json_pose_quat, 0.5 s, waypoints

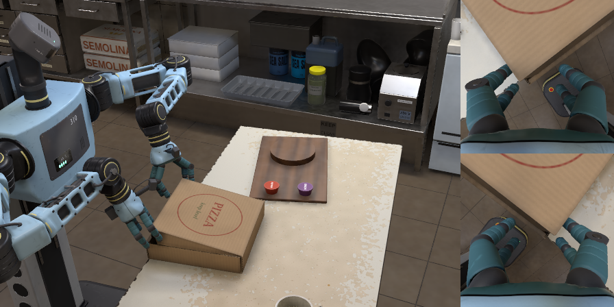R 396 -114 77, 30 22 -93, 66 -75 3, 68, tips 18 -41 131, 19 44 131, -19 40 131, -19 -40 131. L 386 92 77, 32 -19 -93, -58 -82 -4, 67, tips 19 40 131, 19 -43 131, -19 -40 131, -19 40 131. Base. Camera 998 -1079 961, -30 80 -51, 95 32 -5
{"right": {"position": [0.396, -0.114, 0.077], "rotation": [0.051, -0.918, -0.347, -0.184], "gripper": 0.068, "thumb": [0.018, -0.041, 0.131], "index": [0.019, 0.044, 0.131], "middle": [-0.019, 0.040, 0.131], "ring": [-0.019, -0.040, 0.131]}, "left": {"position": [0.386, 0.092, 0.077], "rotation": [0.040, 0.935, -0.300, 0.186], "gripper": 0.067, "thumb": [0.019, 0.040, 0.131], "index": [0.019, -0.043, 0.131], "middle": [-0.019, -0.040, 0.131], "ring": [-0.019, 0.040, 0.131]}, "base": [0.000, 0.000, 0.000]}

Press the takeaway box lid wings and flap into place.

{"right": {"position": [0.401, -0.103, 0.079], "rotation": [0.002, -0.947, -0.260, -0.189], "gripper": 0.055, "index": [0.019, 0.036, 0.131]}, "left": {"position": [0.392, 0.082, 0.079], "rotation": [-0.011, 0.959, -0.210, 0.189], "gripper": 0.054, "index": [0.019, -0.037, 0.131], "ring": [-0.019, 0.041, 0.131]}}
